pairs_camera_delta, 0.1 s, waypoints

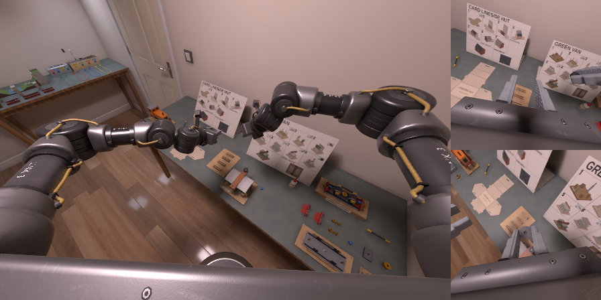R 100 -77 697, -20 14 97, 93 -29 24, 24. L -49 -89 699, 40 -26 88, 89 35 -30, 36. Base. Camera 807, 0 -65 -76

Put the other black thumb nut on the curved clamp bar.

R: position x=+3 y=+0 z=+2 rotation rx=-0.1 ry=-0.1 rz=+0.1 grip=-24 | L: position x=+4 y=-2 z=+1 rotation rx=-0.1 ry=-0.1 rz=+0.1 | base forward=-14 left=+0 turn_left=+2.6
